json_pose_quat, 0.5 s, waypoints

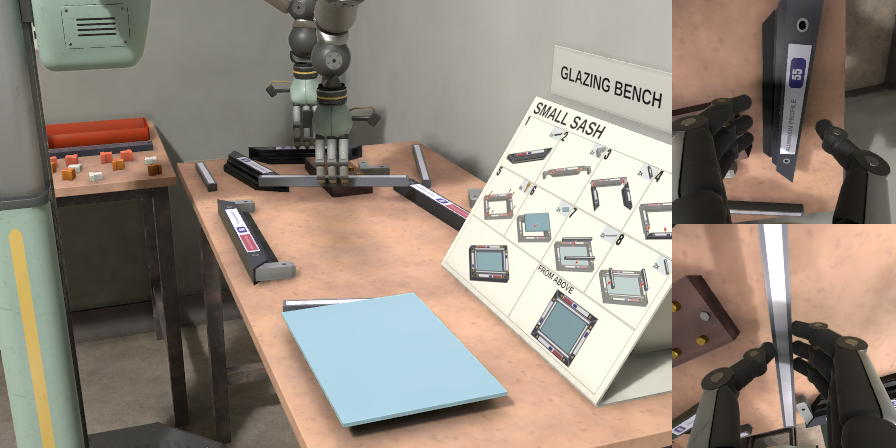R 479 40 74, 1 0 -100, -34 -94 0, 15, tips 0 -17 144, 23 15 146, 0 15 146, -23 15 147. L 524 402 61, 0 1 -100, 28 96 1, 68, tips 0 44 145, 23 -42 147, 0 -41 146, -23 -41 146. Base. Camera 28 -1433 548, 28 89 -35, 95 -30 -1
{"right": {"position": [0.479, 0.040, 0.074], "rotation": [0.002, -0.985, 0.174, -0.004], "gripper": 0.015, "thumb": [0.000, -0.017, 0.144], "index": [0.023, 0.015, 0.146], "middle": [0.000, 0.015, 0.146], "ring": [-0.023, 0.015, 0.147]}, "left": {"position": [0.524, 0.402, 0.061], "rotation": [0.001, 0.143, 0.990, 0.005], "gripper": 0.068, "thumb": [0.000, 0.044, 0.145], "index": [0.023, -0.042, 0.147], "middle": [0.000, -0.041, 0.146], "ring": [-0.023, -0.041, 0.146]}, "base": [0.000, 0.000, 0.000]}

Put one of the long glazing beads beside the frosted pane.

{"right": {"position": [0.486, -0.085, 0.079], "rotation": [0.000, -0.884, 0.467, -0.003], "gripper": 0.000, "thumb": [0.000, 0.003, 0.135], "index": [0.023, 0.006, 0.143], "middle": [0.000, 0.004, 0.142], "ring": [-0.023, 0.003, 0.142]}, "left": {"position": [0.524, 0.401, 0.061], "middle": [0.000, -0.041, 0.147]}}
